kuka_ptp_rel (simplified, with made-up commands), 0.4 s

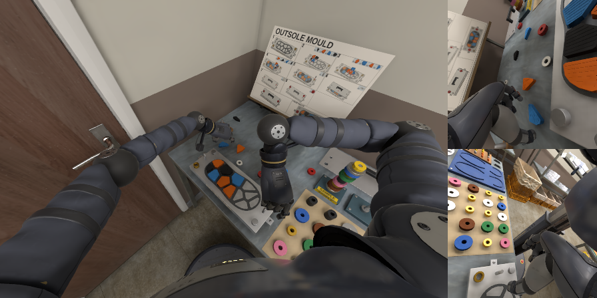R joints 66 56 -76 134 113 -100 -95, 244 -202 173, 1 0 -100, -100 7 -1, 49, tips 15 3 125, 15 91 125, 7 43 74, -10 40 66, -22 39 59. L joints 68 -4 -89 42 106 -43 -83, 617 -144 39, 35 -12 -93, 28 96 -2, 43, tips 15 -7 124, 15 -87 126, 6 -43 74, -10 -41 65, -21 -39 59. Torso joints 725. Base. Head -14 52. Camera 122 -19 630, 60 -15 -79, -25 -97 0

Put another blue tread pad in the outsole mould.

R: PTP_REL {A1 -0.03, A2 0.20, A3 0.02, A4 0.27, A5 0.01, A6 0.07, A7 0.04}
R: GRIP(49.7)
L: PTP_REL {A1 -0.13, A2 -0.06, A3 -0.02, A4 0.04, A5 -0.18, A6 0.13, A7 0.10}
L: GRIP(40.3)
L: SET_thumb({thumb_x -0.1, thumb_y -4.3, thumb_z 0.0})
L: SET_index({index_x 0.0, index_y 2.2, index_z 0.0})
